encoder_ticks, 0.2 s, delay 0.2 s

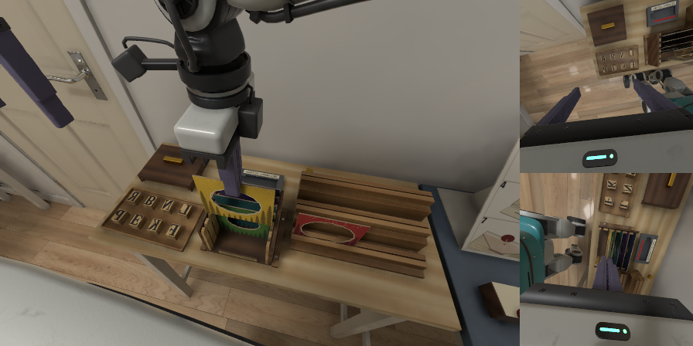R joints 128 -11 -106 84 -49 74 -10, 340 127 234, 1 0 -100, 100 7 1, 1. L joints 11 110 15 107 -62 109 -158, 315 442 336, 0 0 -100, 0 -100 0, 128. Torso joints 355. Base. Camera 144 22 520, 62 19 -76, 29 -96 0
3504,1923,841,3004,1488,2894,1932,1,2176,3297,2221,3261,1340,3283,249,128,355,0,0,2048

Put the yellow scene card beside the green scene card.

3490,1919,828,3016,1475,2872,1940,0,2176,3297,2221,3261,1340,3283,249,128,355,0,0,2048
